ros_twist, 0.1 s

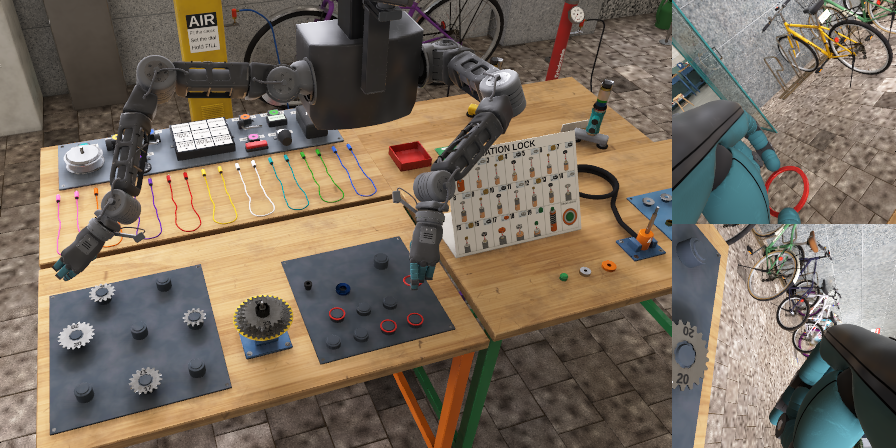R 327 -873 159, -26 -59 -76, 84 -53 13, 0, tips 21 44 81, 18 48 125, 6 43 74, -10 40 66. L 681 -112 247, 15 -13 -98, -88 43 -19, 23, tips 16 -20 107, 17 -72 108, 6 -45 62, -10 -43 56. Base. Camera 1593 -619 1303, -72 25 -65, 32 95 2

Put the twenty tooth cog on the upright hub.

right_twist: {linear: {x: -0.042, y: -0.006, z: -0.010}, angular: {x: -0.08, y: 0.80, z: 0.36}}
right_gripper: {position: 0.000}
right_thumb: {thumb_x: 0.000, thumb_y: 0.000, thumb_z: 0.000}
right_index: {index_x: 0.000, index_y: 0.000, index_z: 0.000}
right_middle: {middle_x: 0.000, middle_y: 0.000, middle_z: 0.000}
right_ring: {ring_x: 0.000, ring_y: 0.000, ring_z: 0.000}
left_twist: {linear: {x: 0.000, y: 0.000, z: 0.000}, angular: {x: 0.00, y: 0.00, z: 0.00}}
left_gripper: {position: 0.008}
left_thumb: {thumb_x: 0.000, thumb_y: 0.000, thumb_z: 0.000}
left_index: {index_x: 0.000, index_y: 0.000, index_z: 0.000}
left_middle: {middle_x: 0.000, middle_y: 0.000, middle_z: 0.000}
left_ring: {ring_x: 0.000, ring_y: 0.000, ring_z: 0.000}
cmd_vel: {linear: {x: 0.000, y: 0.000}, angular: {z: 0.00}}
